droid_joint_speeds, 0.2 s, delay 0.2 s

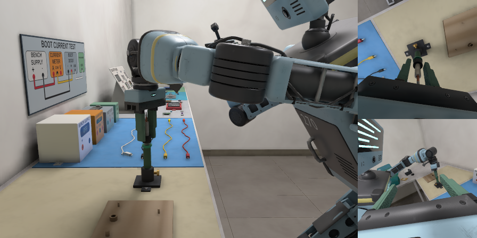R joints 63 46 30 125 -54 84 -5, 365 -286 357, 27 96 -8, 95 -27 -12, 110. L joints 131 15 -88 73 96 -96 -155, 590 65 133, 0 0 -100, 55 83 0, 32. Torso joints 329. Camera 512 830 336, -1 -98 -21, -100 1 0

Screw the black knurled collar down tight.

[0.07, 0.04, -0.02, -0.01, 0.02, -0.02, 0.03, 0.00, 0.16, 0.01, -0.18, 0.04, 0.13, 0.10, 2.12, 0.71, -0.020]
